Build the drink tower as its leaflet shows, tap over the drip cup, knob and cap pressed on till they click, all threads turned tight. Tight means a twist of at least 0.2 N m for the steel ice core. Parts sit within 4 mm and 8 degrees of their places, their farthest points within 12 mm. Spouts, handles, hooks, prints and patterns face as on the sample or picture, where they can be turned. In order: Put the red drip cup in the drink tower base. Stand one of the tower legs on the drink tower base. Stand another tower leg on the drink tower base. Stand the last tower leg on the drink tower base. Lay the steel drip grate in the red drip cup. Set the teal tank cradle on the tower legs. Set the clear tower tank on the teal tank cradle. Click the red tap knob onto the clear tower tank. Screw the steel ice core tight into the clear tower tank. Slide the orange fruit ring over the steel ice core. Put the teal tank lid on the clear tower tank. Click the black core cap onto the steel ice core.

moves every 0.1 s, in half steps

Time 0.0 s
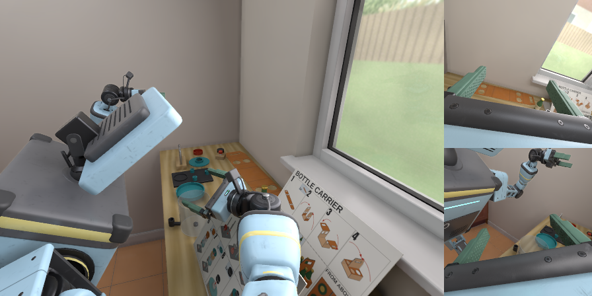C524 R477591387421507562554459573110e504581277 L432547500597507524525489404110e341610493

hold
R500496500e501506498 L500496500
R500488500e503520497 L498488499e502490501
R500478500e503526497 L498478499e504482502
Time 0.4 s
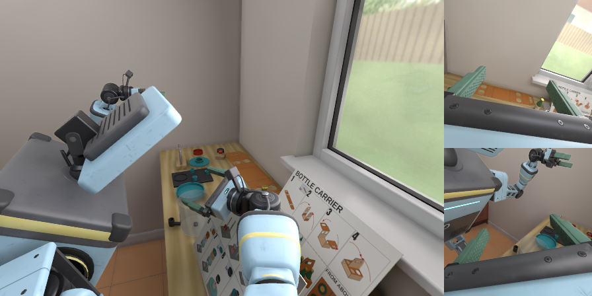C524 R476589387421507561554459574110e504583277 L432545500597507524525489404110e341609493

R500468500e503518499 L498468499e502472501
R500460500e502508501 L498460499e500462500
R500450500501500498500e499498502 L498450499501500498500e500452500
R498450499e498494504 L500448500e497450501
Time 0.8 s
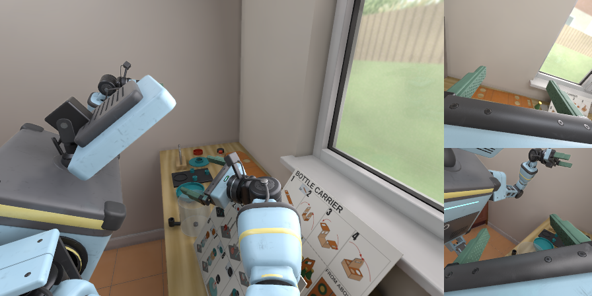C524 R476579386421507562554458573110e504585277 L431536500597507524525489404110e341601493

R498462499e498490504 L500460500e498460499
R500462500e497486503 L499462497e498460499
R500460500e496480505 L501462498e498460499
R500460500e496478505 L500460500e498458499
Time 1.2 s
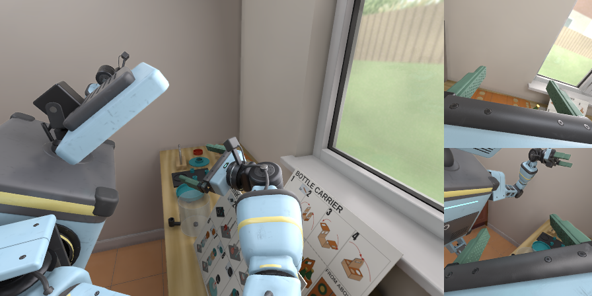C524 R476570386421507561554458573110e504582278 L431527500597507524525489404110e340592493

R500456500e496478505 L498456499e496458498
R499458502e496476505 L498458499e496458498
R498462499e494476504 L498460499e496462498
R498458499501500498500e492474503 L497456501501500498500e494458498
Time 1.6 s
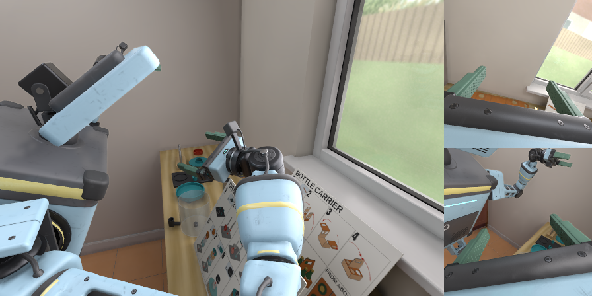C524 R476561386421507561554458573110e503577279 L431517500597506524525489404110e340582493

R498458499e491472505 L498458499e495458496
R498456499e491470507 L498456499e493454497
R500456500e490470504 L498456499e493454497
R500458500e489470506 L498458499e493456497
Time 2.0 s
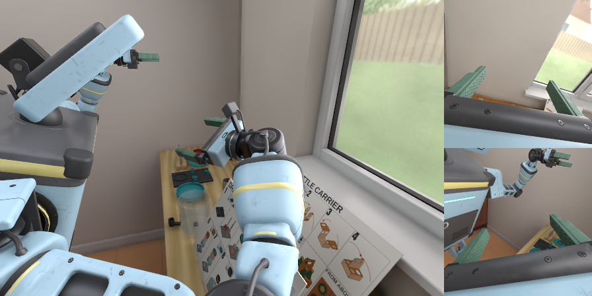C524 R476551386422507562553458573110e501570280 L430508500597506524525489404110e338572492

R498462499e487472505 L501462498e492458494
R498458499e484470506 L499458497e490454494
R500460500e482468508 L498460499e488454493
R500460500e480470511 L500458500e484450491
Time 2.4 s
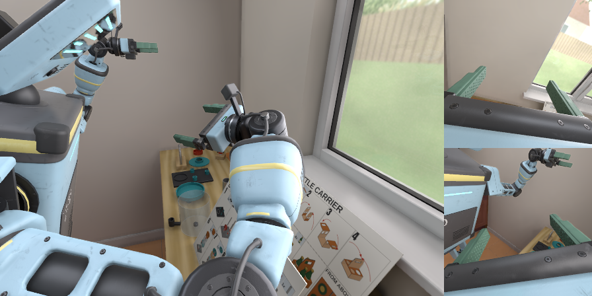C524 R476542386421507561553457573110e498563281 L430498499597505524525489404110e336562491

R499464502e478474512 L502464501e480448490
R502470501e475478513 L504470502e477450488
R504480502499500502500e470482514 L507480503499500502500e477456488
R506492502e474496515 L509492504e482466490
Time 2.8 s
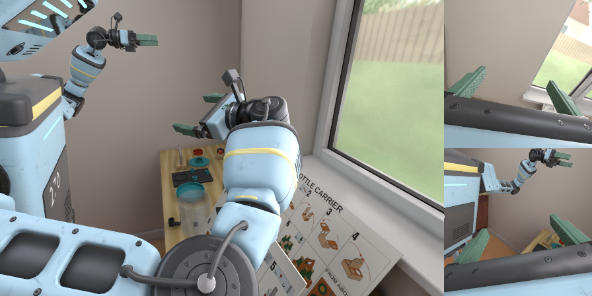C524 R476536386421507561553458573110e492558284 L431492500597506524525489404110e331551488

R505502504498500504500e486512514 L509502504498500504500e491482496
R505510504e499518508 L507510505e500496500
Re504506502
hold
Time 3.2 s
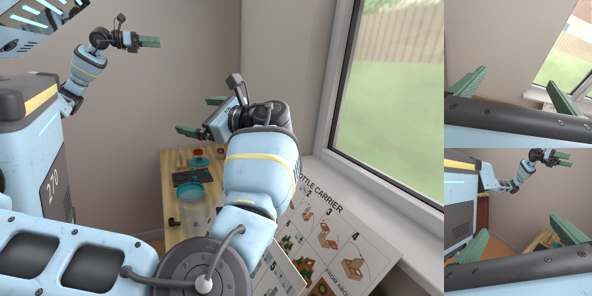C524 R477537387421506561554460574110e490561286 L433494501597508524525489404110e330550488

L495492496
hold
B507502496
B521506488
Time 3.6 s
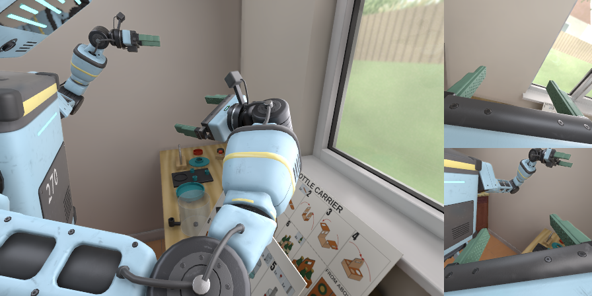C524 R477536386422506562555459573110e491560287 L434493500597507523524489404110e331549489

B536510479
B547514472
B552515470
B551514471
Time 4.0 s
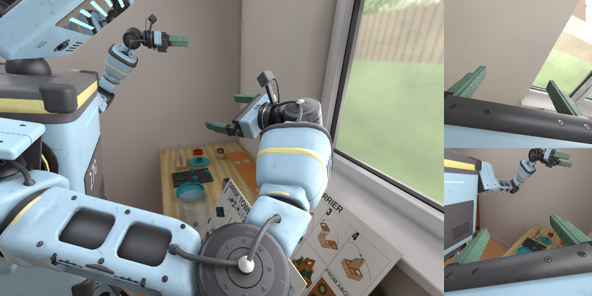C524 R498537393427506568561460568110e500560291 L464494511598508515516488402110e357549505

R495496496501500498500 B544512475
B532509481
B516505490
hold
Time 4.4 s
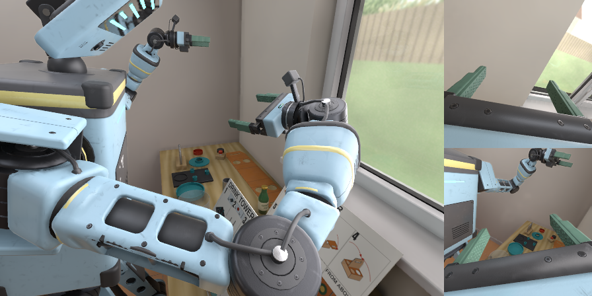C524 R510537396431506572564459565110e508560294 L482494515599508510511489401110e377549516

hold
hold
hold
hold
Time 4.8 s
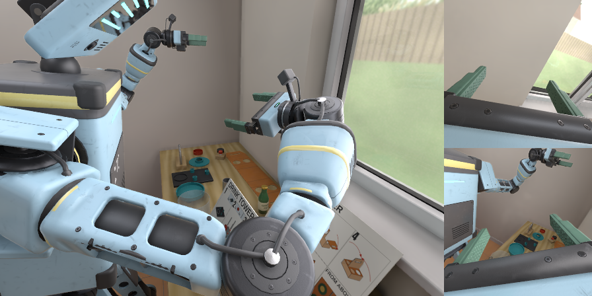C524 R508537395431506572564459565110e508560293 L480494514599508511511489401110e377549515

hold
hold
hold
hold
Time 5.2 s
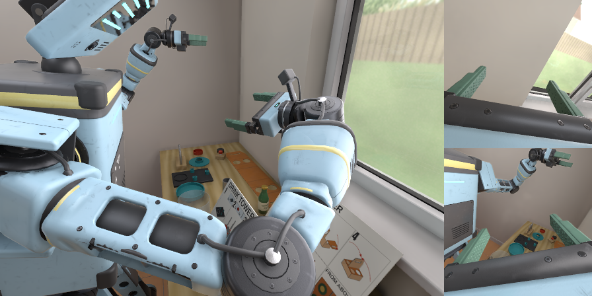C524 R508537395431506572564459565110e508560294 L479493514599508511511489401110e377549515

hold
E509498
E533493
E566485
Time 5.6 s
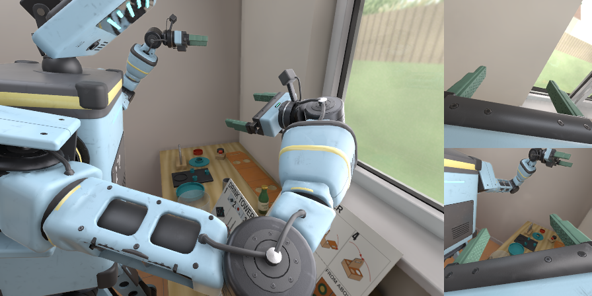C524 R508537395431506572564459565110e508560294 L480493514599508511511489401110e377549515

E599478
E622472
E632470
E626471
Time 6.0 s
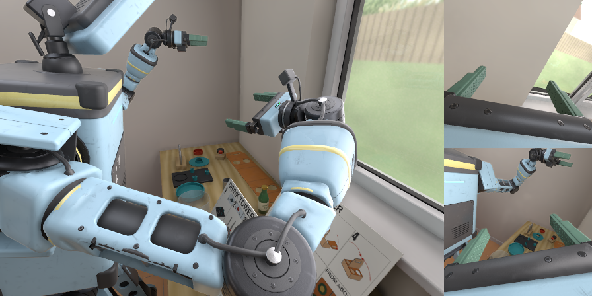C524 R508537395431506572564459565110e508560294 L480493514599508511511489401110e377549515

E604476
E570484
hold
hold
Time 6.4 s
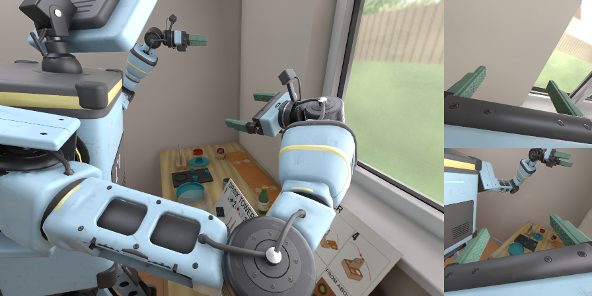C524 R508537395431506572564459565110e508560294 L480493514599508511511489401110e377549515

hold
L500500500
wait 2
L500502500500500500482
L499508503499498503500
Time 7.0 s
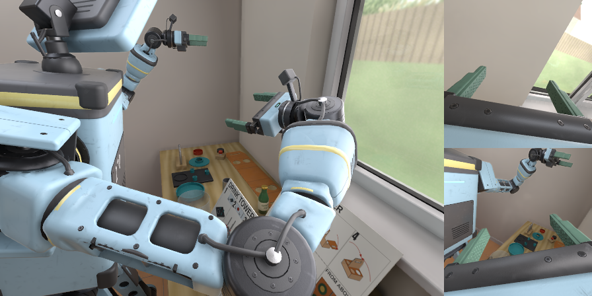C524 R508537395431506572564459565110e508560294 L480494514599508511511489401105e377549515

L497520508497494503500
L496538515494490507500
L495558524492486512500
L492576532492482517500
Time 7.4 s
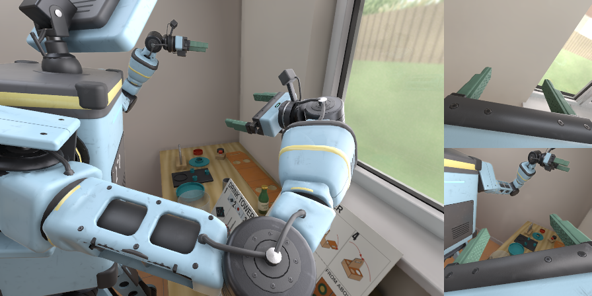C524 R508537395431506572564459565110e508560294 L479501517598514517519486403092e379556515

L490594537489478520500
L487606541488474523500
L486608543486472524500
L484608542486474522500
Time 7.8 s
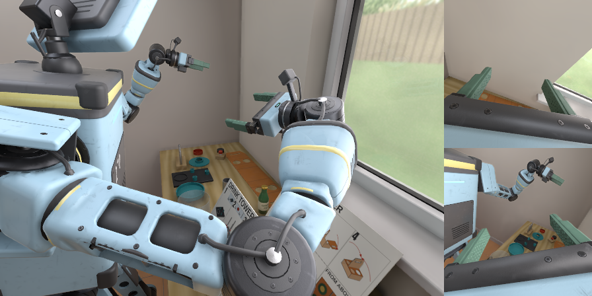C524 R508537395431506572564459565110e508560294 L476523526589531532539482410092e380568512

L482608543487476521500
L480606544489478520500
L481604546490480517500
L479604547492480517500
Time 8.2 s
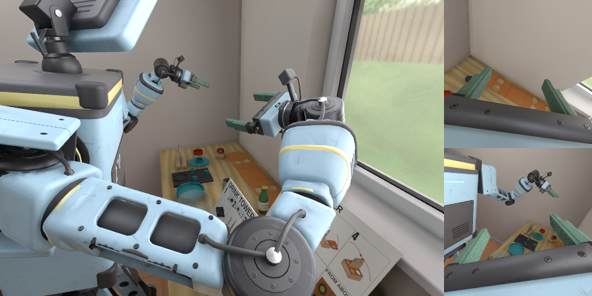C524 R508537395431506572564459565110e508560294 L472546535578546543556482419092e378579507

L476602546493482514500
L475602546493484514500
L475602546491484515500
L476602546491484515500
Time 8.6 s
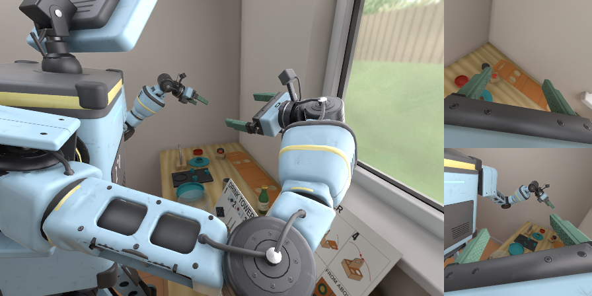C524 R508537395431506572564459565110e508560294 L467568545566556549567484428092e374588501

L476602546491484515500
L476600546493484514500
L475602546492482512500
L475602546492482512500
